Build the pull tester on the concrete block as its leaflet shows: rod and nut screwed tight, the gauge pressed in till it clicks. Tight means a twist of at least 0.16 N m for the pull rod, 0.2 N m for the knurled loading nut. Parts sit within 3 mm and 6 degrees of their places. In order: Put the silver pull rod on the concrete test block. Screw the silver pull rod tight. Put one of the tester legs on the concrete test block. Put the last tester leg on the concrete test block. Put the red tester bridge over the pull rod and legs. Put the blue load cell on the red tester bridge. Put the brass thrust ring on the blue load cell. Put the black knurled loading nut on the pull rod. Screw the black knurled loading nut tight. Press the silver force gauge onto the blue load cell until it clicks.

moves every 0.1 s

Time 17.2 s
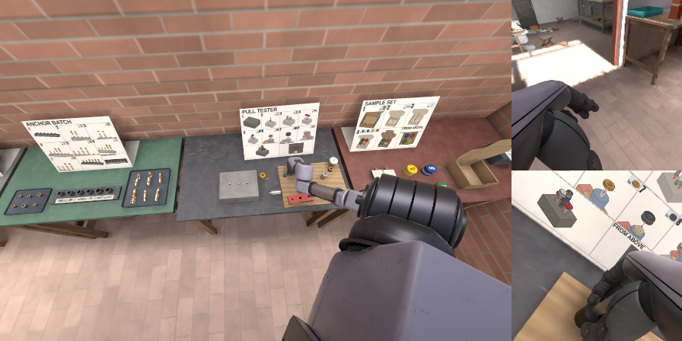C563 R550733366500600500492500600021t515528624i522565626m505564626r488564622l468565610e596642287 L445693172451586515518493598096t515512623i526395624m505394625r484394622l460398603e533640134 E441563

Ri500500499m500494500r500495500l501494500
Rt501510497i499490497m500497498r500495500l501494500
Rt502521493i499486496m500496497
Rt501520494i499488497
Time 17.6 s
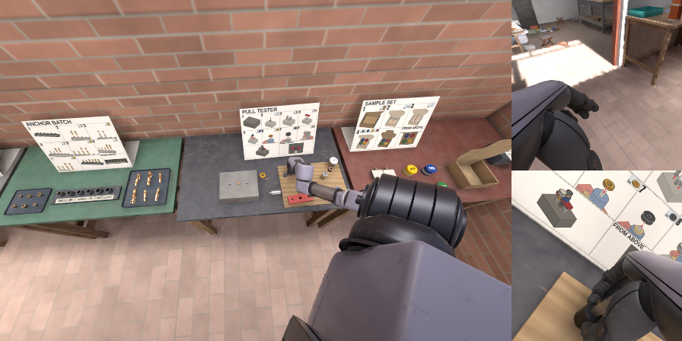C563 R550733366500600500492500600019t515529624i522564625m505562625r488558622l470558610e596642287 L445693172451586515518493598096t515512623i526395624m505394625r484394622l460398603e533640134 E441563

Rt502521494i499487497m500495498
R500497500i499487496
R500494500
R500488500t503520493i499485495m500494497
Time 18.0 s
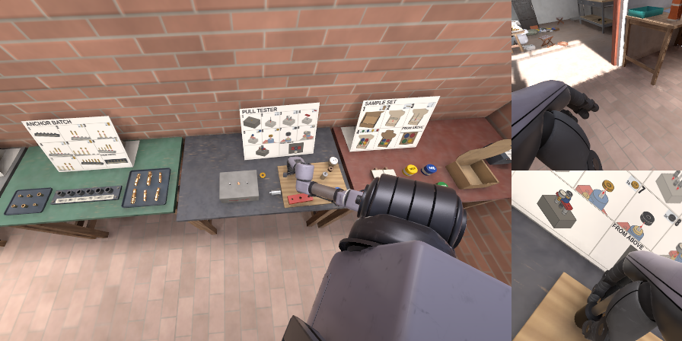C563 R550732366500600500492500600018t514530624i522565626m505562626r488557622l470558610e597642288 L445693172451586515518493598096t515512623i526395624m505394625r484394622l460398603e533640134 E441563

R500481501t503519494i499486496
R500475501t503520493i499485495
R500473501t504523491i499484494m500493497
R499478500t504526490i499482494m500492497
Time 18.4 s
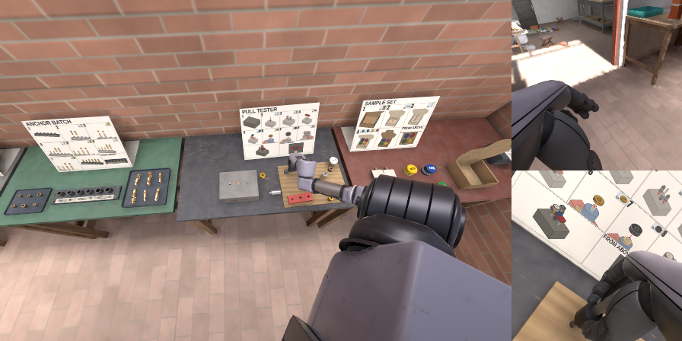C563 R550723366500600500492500600018t514531624i522564626m505562625r488557622l470558610e603637290 L445693172451586515518493598096t515512623i526395624m505394625r484394622l460398603e533640134 E441563

R499485500t504527489
R499493500
Ri498481493
hold
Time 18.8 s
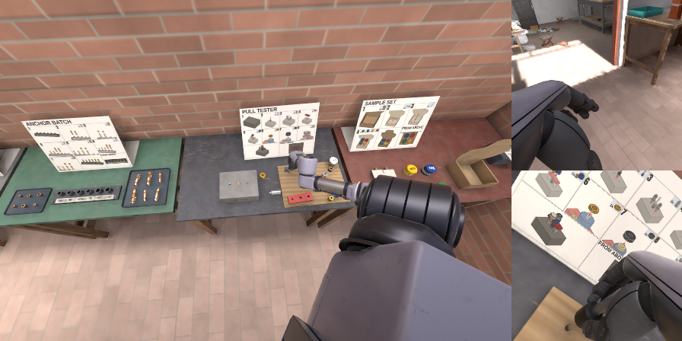C563 R550719366500600500492500600017t514531624i522565626m505562625r488557622l470558610e606635291 L445693172451586515518493598096t515512623i526395624m505394625r484394622l460398603e533640134 E441563

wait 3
R501499501
hold
hold
Rt506526489
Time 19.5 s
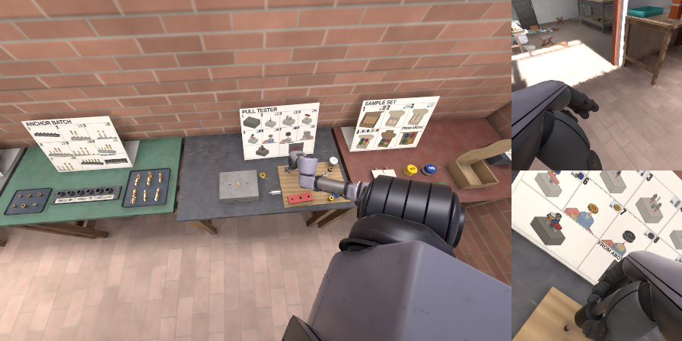C563 R550719366500600500491500600017t514531624i522565626m505562625r488557622l470558610e606634291 L445693172451586515518493598096t515512623i526395624m505394625r484394622l460398603e533640134 E441563

hold
hold
R496499499500498500500
R489496496500494500500
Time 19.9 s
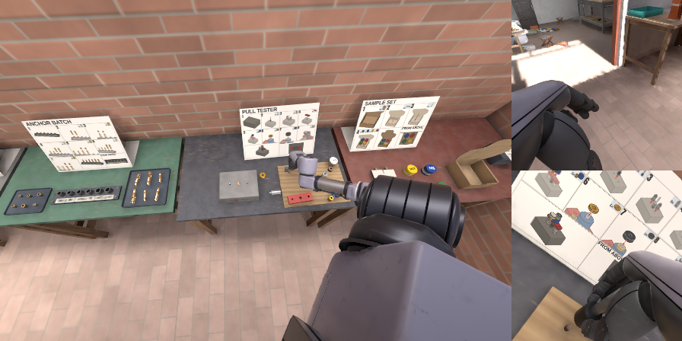C563 R549719366500600500491500600017t516531624i522565626m505562625r488557622l470558610e606635291 L445693172451586515518493598096t515512623i526395624m505394625r484394622l460398603e533640134 E441563

R475487491500484500500
R463478488500473500500
R458473487500465500500
R459472486500461500500
